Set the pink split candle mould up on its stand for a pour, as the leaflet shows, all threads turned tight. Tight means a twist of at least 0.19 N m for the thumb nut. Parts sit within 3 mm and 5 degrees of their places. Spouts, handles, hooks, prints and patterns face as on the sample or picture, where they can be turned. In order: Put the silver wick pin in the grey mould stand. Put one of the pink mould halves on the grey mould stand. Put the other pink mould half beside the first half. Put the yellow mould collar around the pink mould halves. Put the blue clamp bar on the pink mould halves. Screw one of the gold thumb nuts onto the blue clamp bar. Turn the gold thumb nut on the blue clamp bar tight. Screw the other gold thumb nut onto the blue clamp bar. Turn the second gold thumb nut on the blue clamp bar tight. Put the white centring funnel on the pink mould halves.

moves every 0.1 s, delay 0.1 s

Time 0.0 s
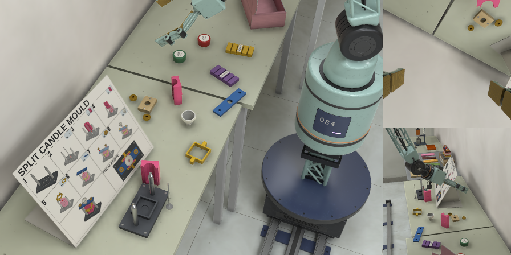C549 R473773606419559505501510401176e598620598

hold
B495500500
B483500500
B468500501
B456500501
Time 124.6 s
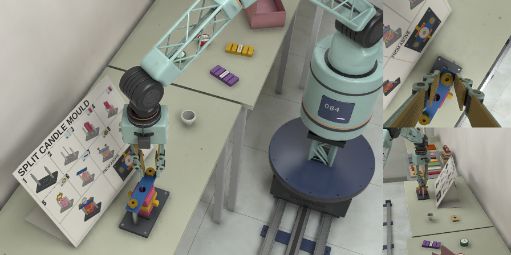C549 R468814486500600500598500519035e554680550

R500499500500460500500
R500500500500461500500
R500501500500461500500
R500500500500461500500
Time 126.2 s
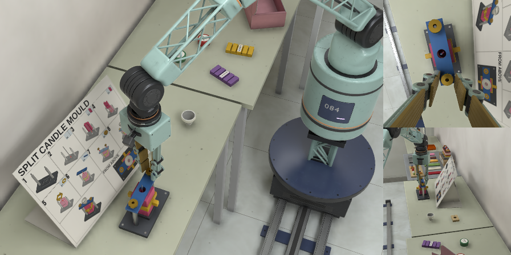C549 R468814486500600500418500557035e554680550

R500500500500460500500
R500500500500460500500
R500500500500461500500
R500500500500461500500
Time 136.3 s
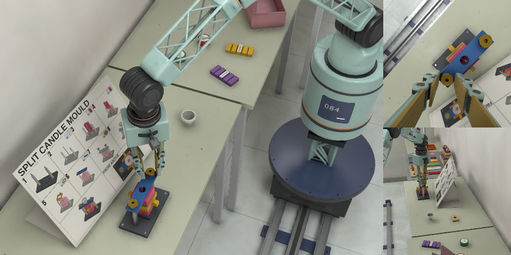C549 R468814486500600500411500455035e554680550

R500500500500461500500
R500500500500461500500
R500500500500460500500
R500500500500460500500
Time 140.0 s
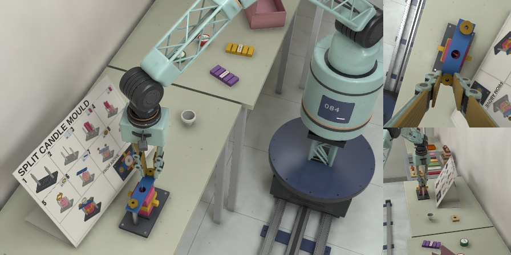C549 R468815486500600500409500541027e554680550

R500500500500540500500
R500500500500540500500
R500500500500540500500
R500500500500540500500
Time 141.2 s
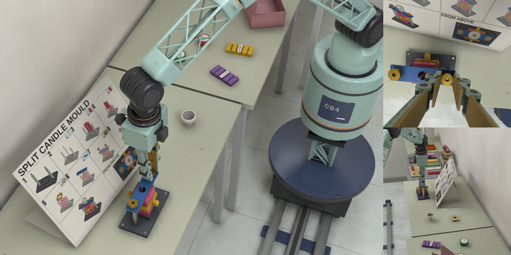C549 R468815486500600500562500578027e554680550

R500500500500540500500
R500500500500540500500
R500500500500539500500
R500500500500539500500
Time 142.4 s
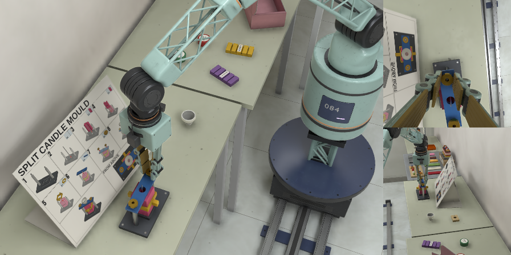C549 R468815486500600500574500432029e554680550

hold
hold
hold
hold
hold
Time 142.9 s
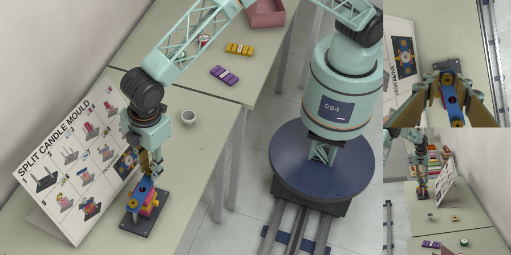C549 R468815486500600500573500432035e554680550

R500500500500483500500
R500500500500466500500
R500500500500460500500
R500500500500460500500
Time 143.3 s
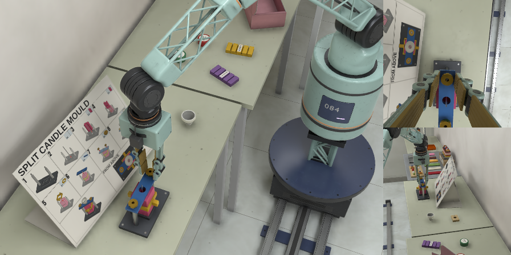C549 R468815486500600500594500466035e554680550

R500500500500460500500
R500500500500460500500
R500500500500461500500
R500500500500461500500
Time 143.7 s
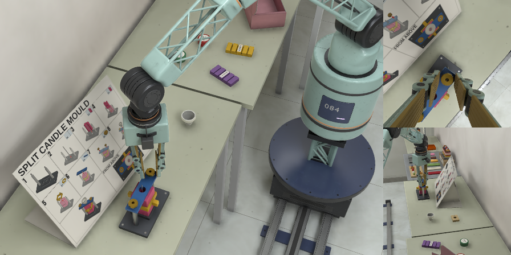C549 R468815486500600500597500526035e554680550

R500500500500460500500
R500500500500460500500
R500500500500461500500
R500500500501461500500
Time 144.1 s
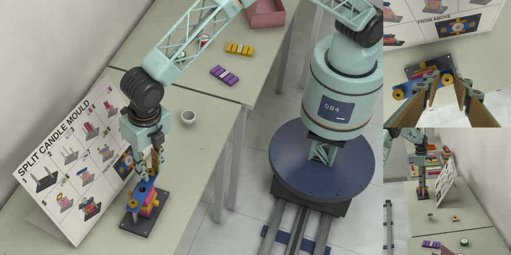C549 R468815486500600500559500581035e554680550

R500500500501460500500
R500500500500460500500
R500500500500461500500
R500500500500461500500
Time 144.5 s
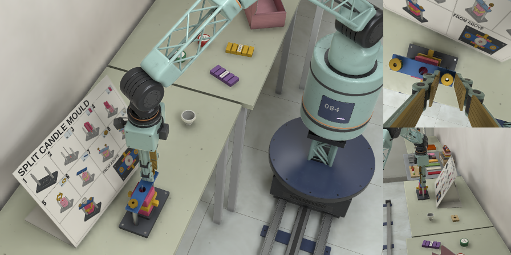C549 R468815486500600500509500600035e554680550

R500501500500460500500
R500500500500460500500
R500500500500460500500
R500500500500461500500
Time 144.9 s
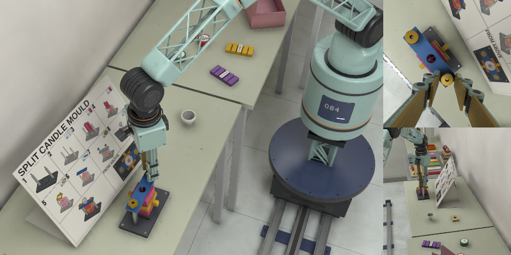C549 R468815486500600500450500587035e554680550

R500500500500461500500
R500500500500460500500
R500500500500460500500
R500500500500461500500
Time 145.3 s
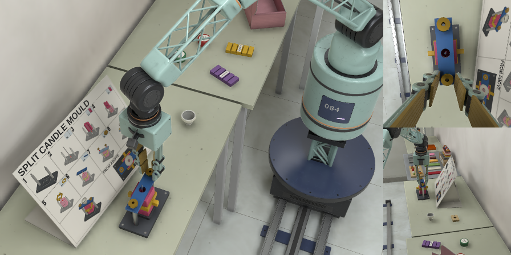C549 R468815486500600500407500536035e554680550

R500500500500461500500
R500500500500460500500
R500500500500460500500
R500500500500461500500
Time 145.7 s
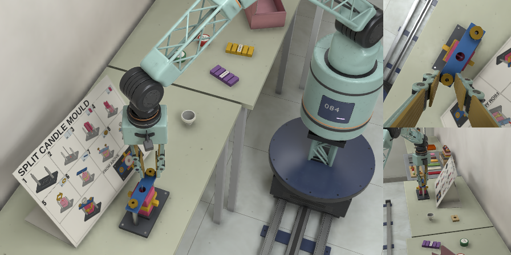C549 R468815486500600500401500484035e553680550

R500500500500461500500
R500500500500460500500
R500500500500460500500
R500500500500460500500
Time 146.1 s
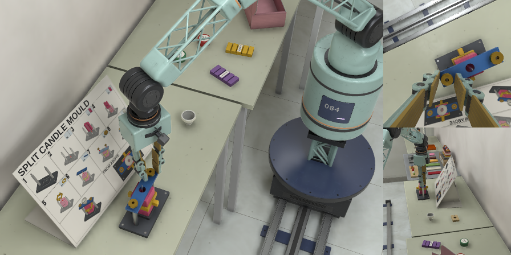C549 R468815486500600500428500431035e553680550

R500500500500460500500
R500500500500461500500
R500500500500461500500
R500500500500461500500
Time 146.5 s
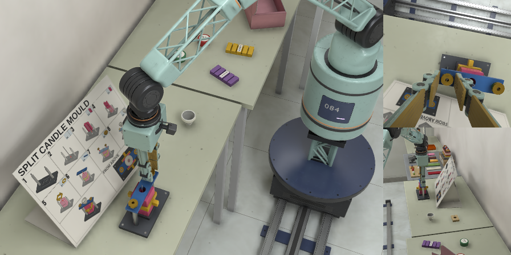C549 R468815486500600500480500402035e553681550

R500500500500460500500
R500500500500460500500
R500500500500463500500
R500500500500478500500
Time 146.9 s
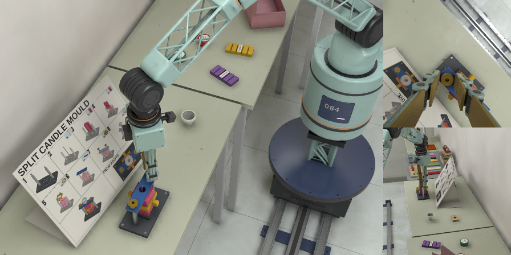C549 R468815486500600500543500410035e553681550

R500500500500493500500
hold
hold
R500500500500500500479
hold
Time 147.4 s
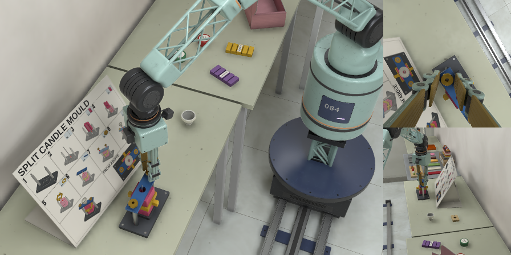C549 R468815486500600500545500411035e553681550

hold
hold
hold
hold
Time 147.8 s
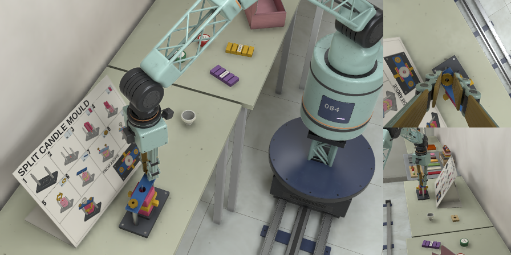C549 R468815486500600500545500411025e553681550

R500500500499509500500
R500500500500525500500
R500500500500537500500
R500500500499540500500
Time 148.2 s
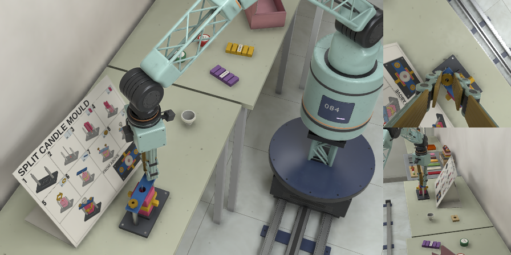C549 R468815486500600500521500402025e553681550

R500500500500540500500
R500500500500540500500
R500500500500539500500
R500500500500539500500
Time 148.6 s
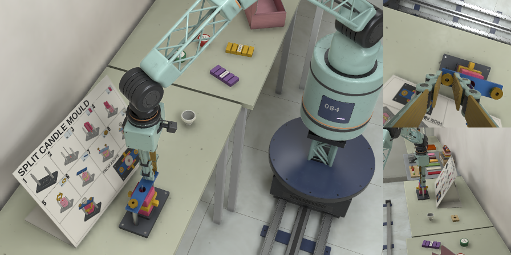C549 R468815486500600500455500411025e553681550

R500500500500540501500
R500500500500540500500
R500500500500539500500
R500500500500539501500
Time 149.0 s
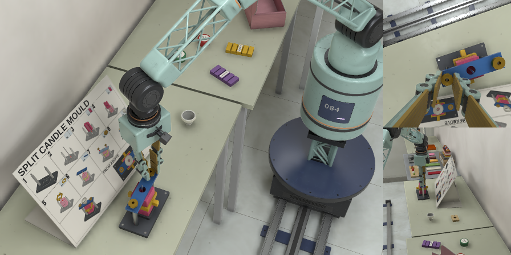C549 R468815486500600500416500446025e553680550

R500500500500540500500
R500500500500540500500
R500500500500540500500
R500500500500540500500
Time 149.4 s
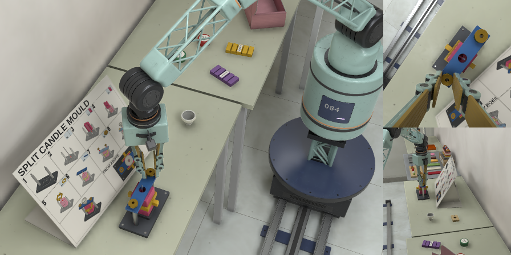C549 R468815486500600500400500504025e553680550

R500500500500539500500
R500500500500539500500
R500500500501540500500
R500500500501540500500
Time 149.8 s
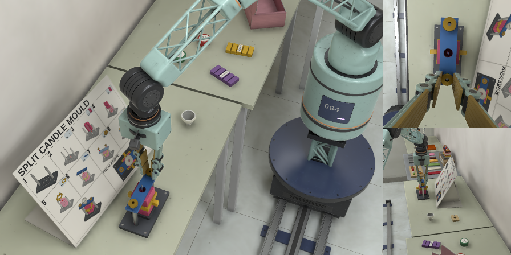C549 R468815486500600500425500566025e553680550

R500500500500540500500
R500500500500539500500
R500500500501539500500
R500500500500540500500
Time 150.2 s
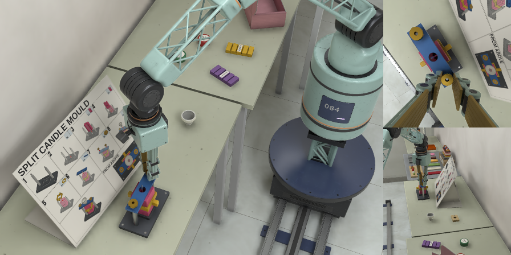C549 R468815486500600500469500595025e554680550

R500500500500540500500
R500500500501540500500
R500500500500539500500
R500500500500539500500
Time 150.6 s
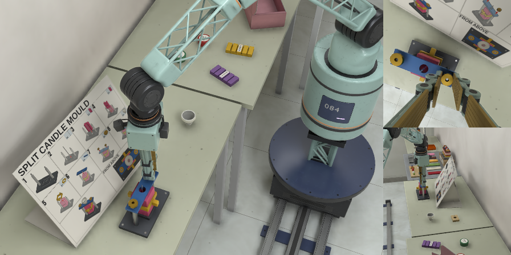C549 R468815486500600500536501593025e554680550

R500500500500540500500
R500500500500540500500
R500500500500539499500
R500500500500539500500
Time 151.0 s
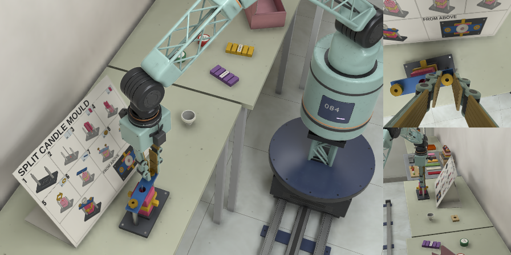C549 R468815486500600500578500562025e554680550

R500500500500540500500
R500500500500540499500
R500500500500540500500
R500500500500540500500
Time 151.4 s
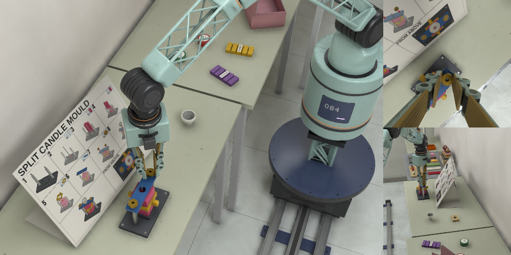C549 R468815486499600500600501499025e554680550

R500500500500537499500
R500500500500527500500
R500500500500518500500
R500500500500514500500
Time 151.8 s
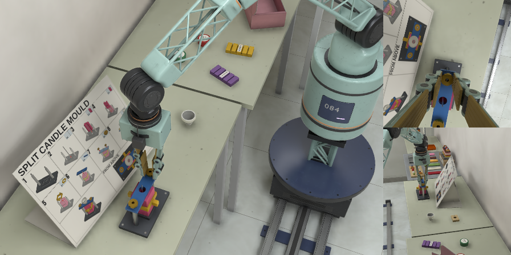C549 R468815486500600500590500457025e554680550

R500500500500513500500
R500500500500513500500
R500500500500513500500
R500500500500513500500
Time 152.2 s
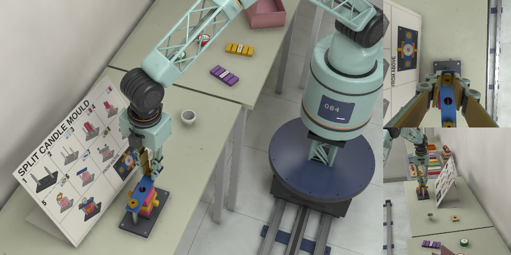C549 R468815486500600500581500442025e554680550

R500500500500511500510
hold
hold
hold
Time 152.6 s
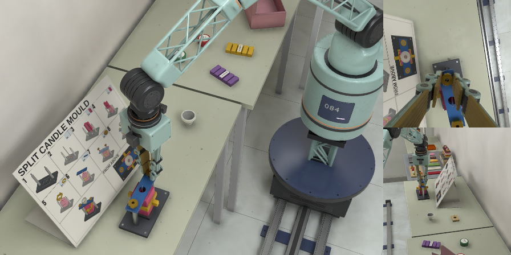C549 R468815486500600500573500432036e554680550

hold
hold
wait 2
R500500500500483500500
R500500500500466500500
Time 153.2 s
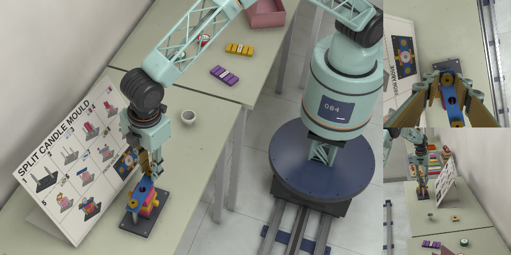C549 R468815486500600500580500440036e554680550

R500500500500459500500
R500500500500459500500
R500500500500460499500
R500500500500460499500
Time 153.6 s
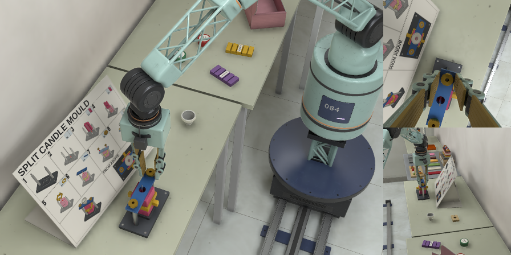C549 R468815486500600500599500490036e553680550

R500500500500459500500
R500500500500459500500
R500500500500460500500
R500501500500460500500
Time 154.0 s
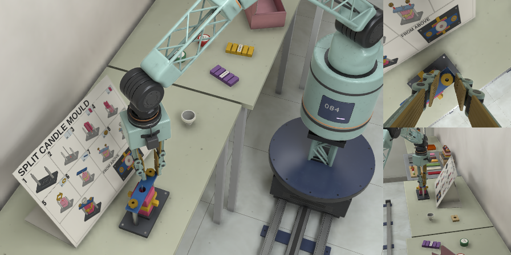C549 R468815486500600500587500550036e553681550

R500499500500459500500
R500500500500459500500
R500500500500460500500
R500500500500460500500
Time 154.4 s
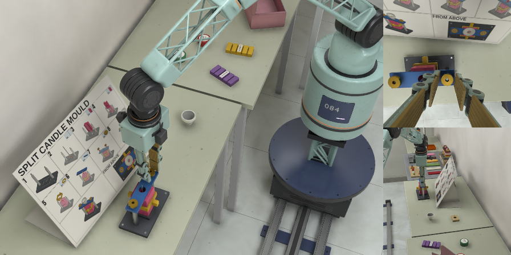C549 R468815486500600500541500591036e554680550

R500500500500463500500
R500500500500477500500
R500500500500492500500
hold
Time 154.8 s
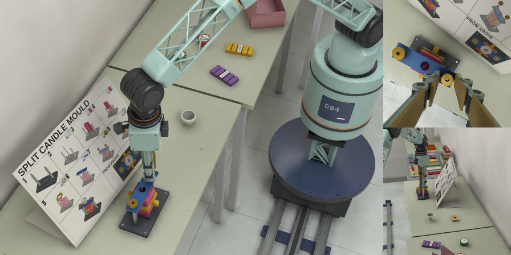C549 R468815486500600500499500600036e554680550

hold
R500500500500500500478
hold
hold
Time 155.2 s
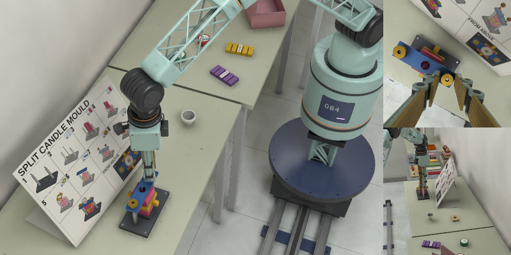C549 R468815486500600500499500600027e554680550

hold
hold
hold
R500500500500503500500
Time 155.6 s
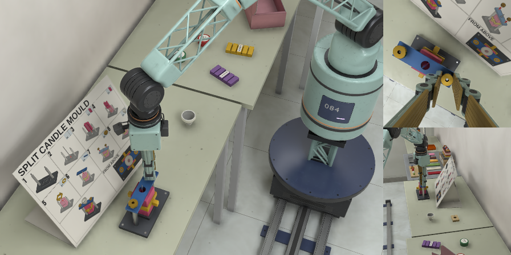C549 R468815486500600500499500600026e554680550

R500500500500518500500
R500500500500533500500
R500500500500539500500
R500500500500540500500
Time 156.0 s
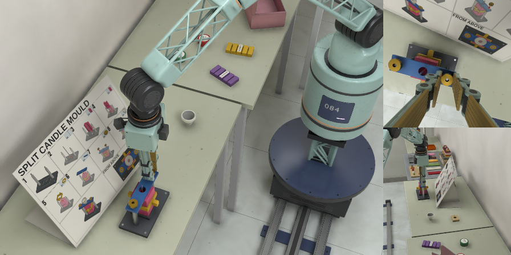C549 R468815486500600500539500592026e554680550

R500500500500541500500
R500500500500541500500
R500500500500490500500
hold
